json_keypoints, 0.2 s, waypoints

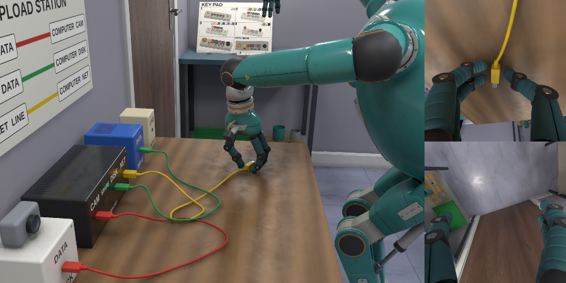R 527 -342 299, 0 0 -100, 0 100 0, 126, tips 0 -75 146, 12 74 147, -12 74 147. L 345 449 19, -10 -16 -98, 98 -16 -7, 24, tips 0 21 145, 12 -20 147, -12 -20 147. Base. Camera 42 1377 474, 37 -85 -38, -92 -40 1
{"right": {"points": [527.5, -341.6, 419.0, 527.4, -414.6, 298.9, 527.5, -268.5, 299.0], "thumb": [0.0, -74.9, 145.6], "index": [11.5, 73.6, 146.7], "middle": [-11.5, 73.6, 146.7]}, "left": {"points": [356.1, 469.0, 136.8, 366.4, 445.8, 17.4, 322.9, 452.9, 20.5], "thumb": [0.0, 21.2, 145.3], "index": [11.5, -20.0, 146.7], "middle": [-11.5, -20.1, 146.5]}, "base": [0.0, 0.0, 0.000]}

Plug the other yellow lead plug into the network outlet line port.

{"right": {"points": [527.4, -341.5, 419.1, 527.4, -414.5, 299.1, 527.4, -268.4, 299.2]}, "left": {"points": [356.3, 470.8, 135.7, 362.3, 448.4, 16.7, 327.5, 453.9, 19.1], "thumb": [0.0, 17.1, 145.3], "index": [11.5, -15.0, 146.8], "middle": [-11.5, -15.1, 146.5]}, "base": [-0.1, 0.2, 0.000]}
